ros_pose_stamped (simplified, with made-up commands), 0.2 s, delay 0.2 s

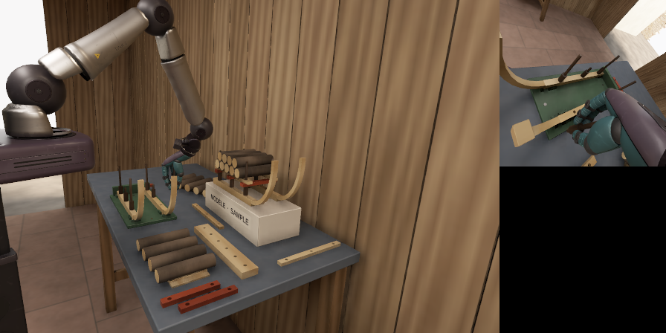R 448 8 122, 2 -4 -100, -31 95 -5, 7, tips 16 35 124, 24 56 125, 7 57 126, -10 42 56, -22 41 51. Base. Camera -191 -846 465, 76 61 -24, 63 -77 4
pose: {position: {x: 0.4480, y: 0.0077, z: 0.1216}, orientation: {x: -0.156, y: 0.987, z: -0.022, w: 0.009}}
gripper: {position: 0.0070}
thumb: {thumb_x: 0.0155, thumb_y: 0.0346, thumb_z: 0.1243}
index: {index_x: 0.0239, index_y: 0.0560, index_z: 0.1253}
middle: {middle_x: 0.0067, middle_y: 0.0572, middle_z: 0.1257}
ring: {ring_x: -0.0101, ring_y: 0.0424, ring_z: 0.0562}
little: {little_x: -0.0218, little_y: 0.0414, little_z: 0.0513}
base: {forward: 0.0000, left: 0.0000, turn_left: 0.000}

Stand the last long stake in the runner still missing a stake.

pose: {position: {x: 0.4367, y: 0.0716, z: 0.0982}, orientation: {x: -0.235, y: 0.972, z: -0.015, w: 0.007}}
gripper: {position: 0.0000}
thumb: {thumb_x: 0.0163, thumb_y: 0.0481, thumb_z: 0.1201}
index: {index_x: 0.0220, index_y: 0.0484, index_z: 0.1226}
middle: {middle_x: 0.0059, middle_y: 0.0492, middle_z: 0.1222}
ring: {ring_x: -0.0106, ring_y: 0.0419, ring_z: 0.0567}
little: {little_x: -0.0212, little_y: 0.0410, little_z: 0.0516}
